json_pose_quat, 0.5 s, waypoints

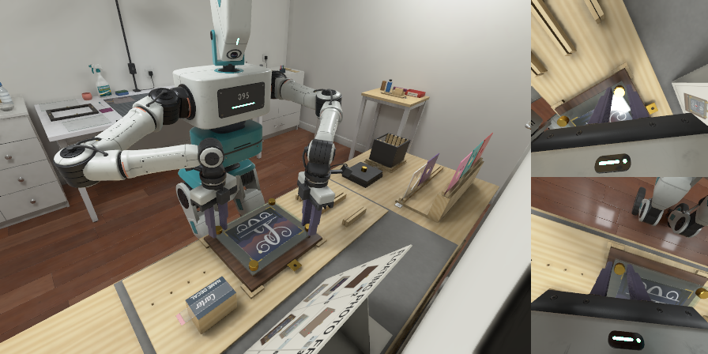R 347 -262 66, 0 0 -100, -14 99 0, 34. L 522 -44 67, 0 0 -100, 92 -39 0, 34. Base. Camera 864 -563 626, -61 58 -53, 68 74 3
{"right": {"position": [0.347, -0.262, 0.066], "rotation": [0.001, 0.072, -0.997, 0.000], "gripper": 0.034}, "left": {"position": [0.522, -0.044, 0.067], "rotation": [0.002, -0.833, -0.554, 0.001], "gripper": 0.034}, "base": [0.000, 0.000, 0.000]}

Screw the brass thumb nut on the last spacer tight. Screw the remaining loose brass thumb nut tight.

{"right": {"position": [0.347, -0.262, 0.065], "rotation": [0.000, 0.104, -0.995, 0.000], "gripper": 0.000}, "left": {"position": [0.522, -0.043, 0.067], "rotation": [0.002, -0.821, -0.570, -0.001], "gripper": 0.001}}
